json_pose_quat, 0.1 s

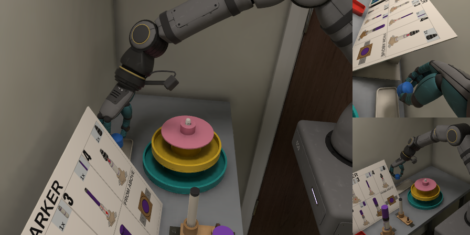R 590 41 131, 0 -1 -100, 63 78 0, 23, tips 12 21 104, 19 56 106, 3 56 105. Base. Camera 442 597 593, 3 -81 -58, -100 -8 5
{"arm": {"position": [0.590, 0.041, 0.131], "rotation": [0.002, 0.334, 0.943, -0.003], "gripper": 0.023, "thumb": [0.012, 0.021, 0.104], "index": [0.019, 0.056, 0.106], "middle": [0.003, 0.056, 0.105]}, "base": [0.000, 0.000, 0.000]}

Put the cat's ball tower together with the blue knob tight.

{"arm": {"position": [0.560, 0.024, 0.157], "rotation": [-0.001, 0.105, 0.995, -0.001], "gripper": 0.008, "thumb": [0.014, 0.041, 0.098], "index": [0.018, 0.042, 0.101], "middle": [0.004, 0.049, 0.103]}}
